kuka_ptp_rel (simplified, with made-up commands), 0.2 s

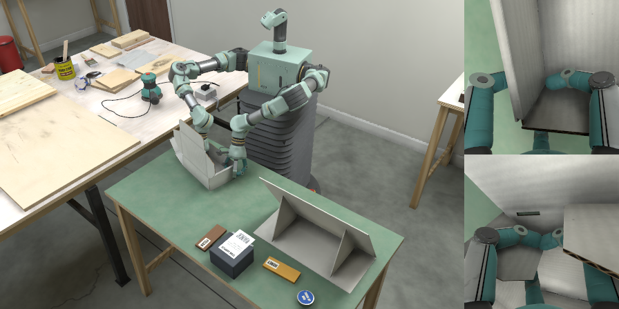R joints 100 25 -121 95 -122 72 117, 580 -147 4, 29 -7 -95, -44 87 -20, 4, tips 0 -8 128, 2 3 127, -13 -14 132. L joints 107 10 -129 99 -123 65 -12, 562 54 13, 39 6 -92, 1 -100 -6, 16, tips 0 14 130, 13 -10 133, -14 -10 133. Torso joints 282. Base. Camera 1721 837 1236, -65 -44 -62, -53 85 -4

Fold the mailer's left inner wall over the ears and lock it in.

R: GRIP(12.1)
L: PTP_REL {A1 -0.05, A2 -0.28, A3 -0.12, A4 -0.23, A5 -0.79, A6 0.09, A7 0.30}
L: GRIP(0.9)
L: SET_index({index_x -0.7, index_y 0.5, index_z -1.1})
L: SET_middle({middle_x 2.1, middle_y 2.4, middle_z -2.5})
